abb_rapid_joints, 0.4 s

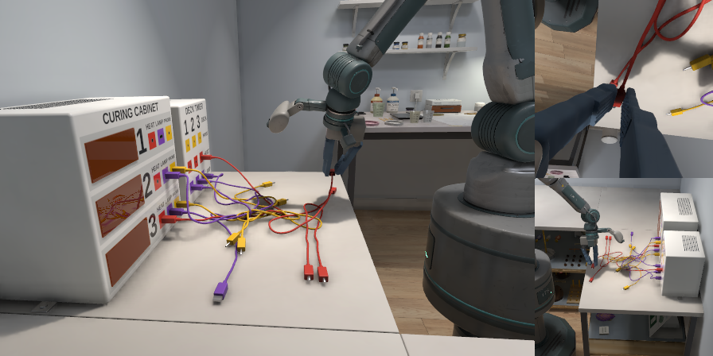R joints -30 10 131 -35 42 128, 411 110 79, 22 -32 -92, 93 35 10, 12. Torso joints 38. Base. Camera 164 904 314, 45 -84 -30, -88 -47 -3
MoveAbsJ [-30.1,10.0,131.3,-35.2,42.1,127.9], vmax, fine, tool0;
g_MoveTo 11.6;
Set_torso [38.0];
Set_base [0.0,0.0,0.0];

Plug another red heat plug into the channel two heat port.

MoveAbsJ [-27.2,8.9,126.1,-34.5,35.6,99.1], vmax, fine, tool0;
g_MoveTo 0.3;
